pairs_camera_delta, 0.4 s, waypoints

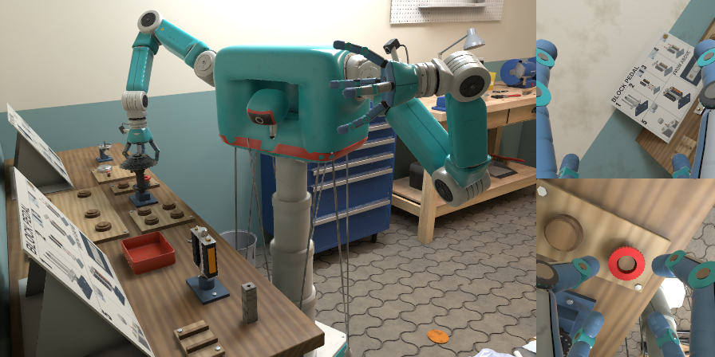R -437 -56 1520, 2 94 34, 98 -8 15, 59, tips 0 -36 123, 36 0 123, 0 37 123, -37 0 124. L 128 -158 762, -100 10 1, -2 -29 96, 126, tips 0 73 123, 73 0 123, 0 -73 123, -73 0 123. Base. Camera 1397, -2 -94 -34

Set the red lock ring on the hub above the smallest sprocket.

R: position x=+0 y=+24 z=+14 rotation rx=-0.1 ry=-1.1 rz=-0.3 grip=+1 thumb thumb_x=+0 thumb_y=+0 thumb_z=+0 index index_x=+0 index_y=+0 index_z=+0 middle middle_x=+0 middle_y=+0 middle_z=+0 ring ring_x=+0 ring_y=+0 ring_z=+0 | base forward=+1 left=+0 turn_left=+0.1
